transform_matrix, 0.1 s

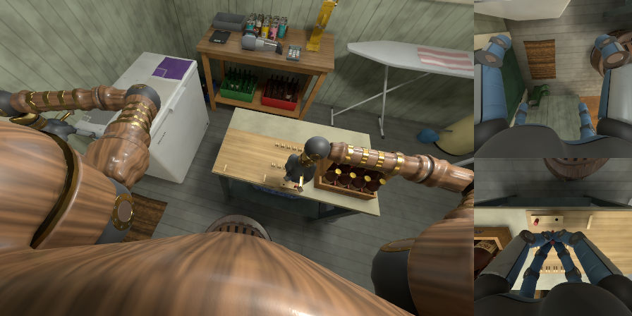R 429 -205 132, 0 0 -100, 76 65 0, 6, tips 0 -13 179, 12 0 180, 0 13 180, -15 0 179. L 334 811 236, -1 0 -100, 61 -80 0, 195, tips 0 110 179, 110 0 179, 0 -110 179, -110 0 179. Base. Camera 99 14 883, 45 9 -89, 19 -98 0
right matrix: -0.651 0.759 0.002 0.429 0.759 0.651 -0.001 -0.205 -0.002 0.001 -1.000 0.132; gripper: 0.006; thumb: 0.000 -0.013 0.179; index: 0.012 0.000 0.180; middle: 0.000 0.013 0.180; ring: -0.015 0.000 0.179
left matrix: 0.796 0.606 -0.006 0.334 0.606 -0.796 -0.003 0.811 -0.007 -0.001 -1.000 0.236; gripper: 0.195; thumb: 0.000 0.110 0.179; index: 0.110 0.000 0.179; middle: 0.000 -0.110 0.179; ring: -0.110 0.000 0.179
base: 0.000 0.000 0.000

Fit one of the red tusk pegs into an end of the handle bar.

right matrix: -0.651 0.759 -0.006 0.448 0.759 0.651 -0.014 -0.229 -0.007 -0.014 -1.000 0.172; gripper: 0.000; thumb: 0.000 -0.001 0.173; index: -0.005 0.000 0.170; middle: 0.001 -0.004 0.170; ring: 0.000 0.000 0.171
